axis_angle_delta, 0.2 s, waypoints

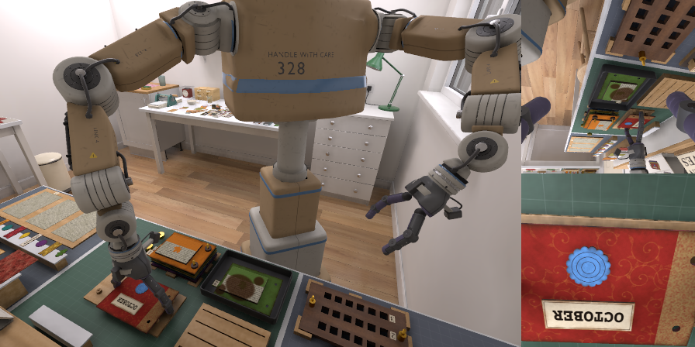R 295 -497 16, 0 0 -100, 63 77 0, 126, tips 0 -82 141, 0 80 143. L 413 35 196, -21 -53 -82, 93 -37 0, 95, tips 0 56 146, 0 -55 147. Base. Camera 735 -343 560, -84 26 -48, 29 96 1

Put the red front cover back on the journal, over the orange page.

right position: 0.0 -0.1 0.3; rotation: -0.77 0.63 0.11 0.4; thumb: 0.0 2.6 0.9; index: 0.0 -4.2 0.9
left position: 0.0 0.0 0.0; gripper: 9.5; thumb: 0.0 0.0 0.0; index: 0.0 0.0 0.0
base: 0.0 0.0 0.0
